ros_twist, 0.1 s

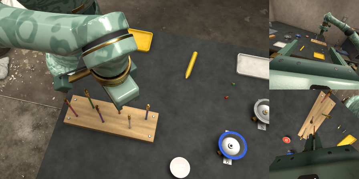R 681 -151 137, 1 0 -100, -100 7 -1, 7. L 455 259 240, 67 -74 -10, -74 -67 6, 110. Camera 861 -238 627, -32 24 -92, 60 80 0

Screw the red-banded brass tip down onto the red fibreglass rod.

right_twist: {linear: {x: -0.001, y: 0.000, z: -0.010}, angular: {x: 0.03, y: -0.01, z: -2.26}}
right_gripper: {position: 0.005}
left_twist: {linear: {x: 0.000, y: 0.000, z: 0.000}, angular: {x: 0.00, y: 0.00, z: 0.00}}
left_gripper: {position: 0.110}
